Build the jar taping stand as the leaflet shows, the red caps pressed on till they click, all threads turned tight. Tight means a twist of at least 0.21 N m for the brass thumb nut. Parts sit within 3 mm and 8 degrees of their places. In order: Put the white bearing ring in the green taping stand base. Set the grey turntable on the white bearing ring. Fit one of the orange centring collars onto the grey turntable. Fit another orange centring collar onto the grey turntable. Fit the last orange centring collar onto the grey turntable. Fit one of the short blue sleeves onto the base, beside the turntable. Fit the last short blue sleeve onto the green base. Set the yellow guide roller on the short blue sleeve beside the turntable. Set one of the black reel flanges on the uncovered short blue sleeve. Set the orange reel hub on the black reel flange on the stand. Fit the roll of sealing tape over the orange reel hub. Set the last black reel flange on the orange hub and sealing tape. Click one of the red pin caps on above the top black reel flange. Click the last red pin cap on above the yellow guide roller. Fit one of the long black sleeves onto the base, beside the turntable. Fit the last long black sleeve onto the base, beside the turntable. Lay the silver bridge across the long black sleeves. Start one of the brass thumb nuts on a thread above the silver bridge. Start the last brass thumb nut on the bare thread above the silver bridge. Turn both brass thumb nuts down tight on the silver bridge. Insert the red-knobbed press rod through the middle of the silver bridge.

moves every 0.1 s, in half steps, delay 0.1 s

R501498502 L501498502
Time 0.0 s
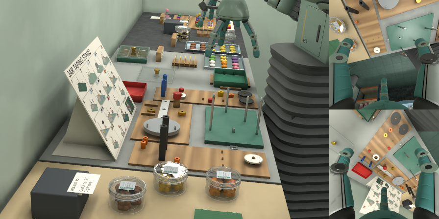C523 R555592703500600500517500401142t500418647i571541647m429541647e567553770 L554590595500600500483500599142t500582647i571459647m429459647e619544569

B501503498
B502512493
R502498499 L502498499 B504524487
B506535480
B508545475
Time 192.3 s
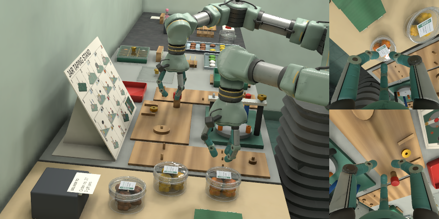C523 R516650652501600500458500591039t500473646i524514647m476513647e571583696 L548641527500600500401500511028t500522647i519489646m481489646e603580482

R433542533501466502500
R452530524501474502500
R475516514
R492506508499492502500
hold
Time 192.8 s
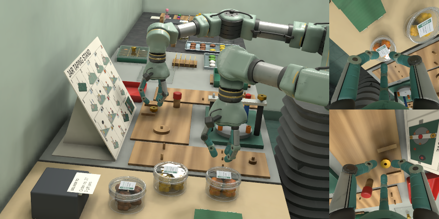C523 R501659659500600500437500578039t500473646i524514647m476513647e567590685 L548641527500600500401500511028t500522647i519489646m481489646e603580482

hold
hold
R504508501
R505520504
R505528504
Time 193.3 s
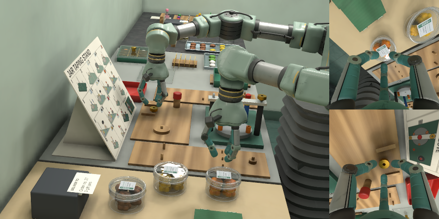C523 R501660659500600500436500577039t500473646i524514647m476513647e567591685 L548641527500600500401500511028t500522647i519489646m481489646e603580482

R505526504
R503520503
R504512501
R504506501
Rt500503500i496497500m504498500
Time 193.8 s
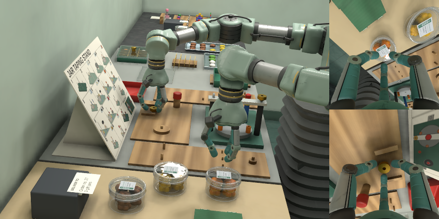C523 R501665660500600500436500577039t500473646i524514647m476513647e567594685 L548641527500600500401500511028t500522647i519489646m481489646e603580482

R504498501500502500500t500504500i495497500m505498500
R503496503500504500500i495497500m505498500
Rt500504501i495497500m505497500
R504494501t500504501i495497500m505497500
R509480496500496500500t500505500i499499500m505497500
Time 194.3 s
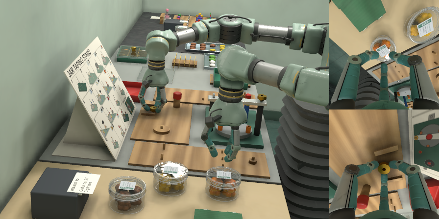C523 R501666660500600500438500578028t500477646i519511647m481511647e567595685 L548641527500600500401500511028t500522647i519489646m481489646e603580482

R518464488500492500500t500502499i497499499m502499499
R535442477500480500500t500505497i492496496m507496496
R553428465500470500500t500509496i486492493m512493493
R567420454500460500500t500512495i484491491m515491492
R575422446500456500500i485491492
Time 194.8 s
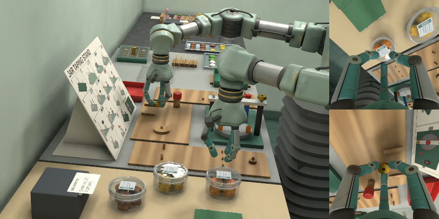C523 R506657656500600500430500571024t500479646i517510647m483510647e568588689 L548641527500600500401500511028t500522647i519489646m481489646e603580482

R577426444500454500500
R578428443498454499500i486492493
R577432444498454499500e510458503
R578434443501454498500e509462496
R577436444501454498500
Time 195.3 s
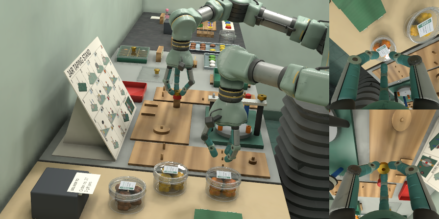C523 R522641643499600500410499543023t500480646i516510646m483510646e572575694 L548641527500600500401500511028t500522647i519489646m481489646e603580482

R578436443501454498500
R576438442500454500500
R578440443500454500500
R572444447498456499500
R567450452499460498500
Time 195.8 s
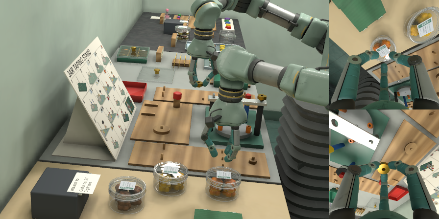C523 R539628630499600501400499509023t500480646i516510646m483510646e574565691 L548641527500600500401500511028t500522647i519489646m481489646e603580482

R556460461501468498500
R541470472501476498500
R525480484500486500500
hold
hold
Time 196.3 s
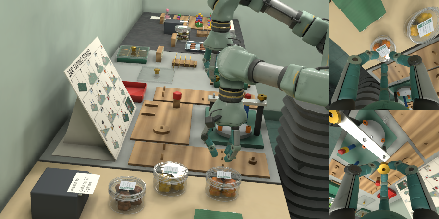C523 R550620621500600501401500485023t500480646i516510646m483510646e576559687 L548641527500600500401500511028t500522647i519489646m481489646e603580482

hold
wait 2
R499510502
R498524501498500499500
R499540502
R499546502
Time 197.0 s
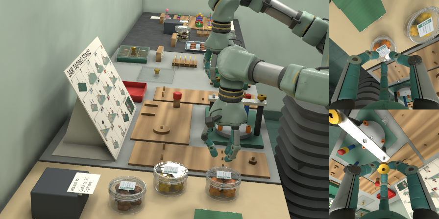C523 R550621621500600500401500485023t500480646i516510646m483510646e575560687 L548641527500600500401500511028t500522647i519489646m481489646e603580482

R501542502
R503532503
R503520503
R501514502
R502510501i487491493m513491493
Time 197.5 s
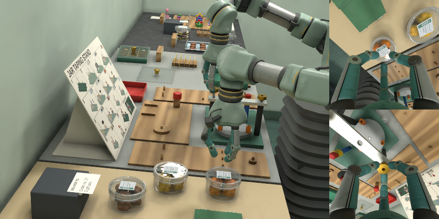C523 R549630621500600500401500485023t500480646i516510646m483510646e573566688 L548641527500600500401500511028t500522647i519489646m481489646e603580482

R502508501
hold
hold
hold
hold
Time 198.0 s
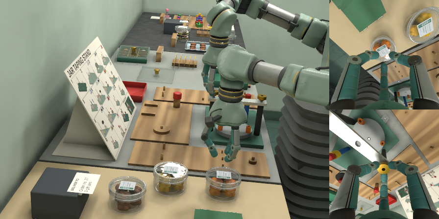C523 R549632621500600500401500485023t500480647i516509646m483509646e573567688 L548641527500600500401500511028t500522647i519489646m481489646e603580482

R503500503 L513490512500496500500t500505500i504497500m495498500
R505502504 L526482526500488500500
R505504504 L547474548500478500500
L563472567500468500500
R506500502 L572472584500462500500
L576474593500458500500
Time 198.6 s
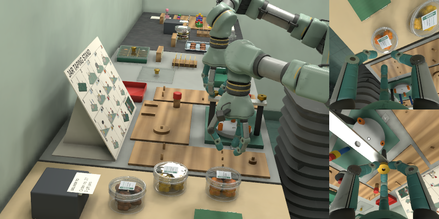C523 R549633621500600500401500485023t500480646i516510646m483510646e573567688 L554638534500600500400500500037t500527647i523486646m477487646e603579482

L575476597500456500500
L572478601501454498500
L567478603501454498500
L565480605501454498500
L560480608500454500500
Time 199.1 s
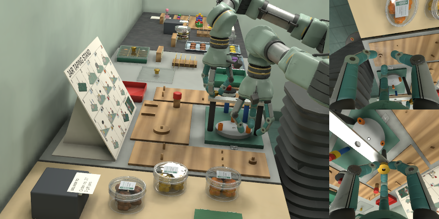C523 R550633621500600500401500485023t500480646i516510646m483510646e573567688 L570633555499600500405499467038t500527647i523486646m476487646e595577489

L553482610500454500500
L548482613502454501500
L544482614502454499500
L541484615502454499500
L534484617501454498500
